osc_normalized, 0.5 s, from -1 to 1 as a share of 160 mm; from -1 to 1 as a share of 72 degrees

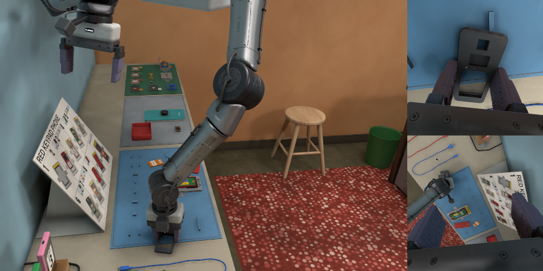R 527 168 517, 20 -3 -98, 52 -84 13, 94. L 402 251 19, -8 -2 -100, -48 88 2, 49. Base. Camera 981 804 771, -71 -53 -48, -61 80 2

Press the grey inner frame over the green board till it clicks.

[0.000, 0.000, 0.000, 0.000, 0.000, 0.000, -1.00, -0.147, -0.094, 0.117, 0.007, -0.085, 0.114, 0.05, 0.000, 0.000, 0.000]
